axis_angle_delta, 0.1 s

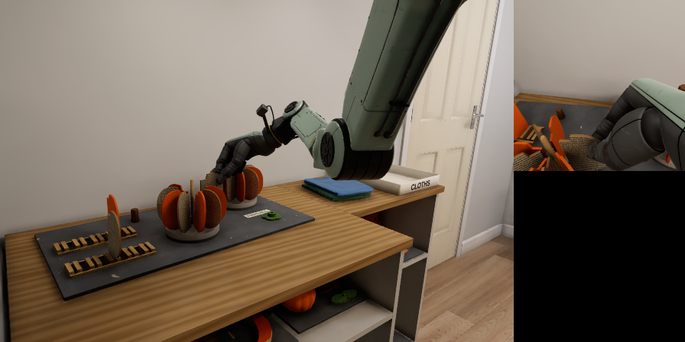R 679 -85 142, 0 66 -75, 100 -3 -2, 0, tips 19 47 149, 22 65 151, 8 52 80, -13 50 72. Base. Camera -109 386 386, 77 -59 -24, -60 -80 2

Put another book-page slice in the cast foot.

position: -0.1 0.6 -0.3; rotation: -0.02 0.56 -0.83 0.9; thumb: 0.2 0.7 -0.2; index: 0.1 -0.8 -0.2; middle: 0.0 0.0 0.1; ring: 0.0 0.0 0.1
base: 0.0 0.0 0.0
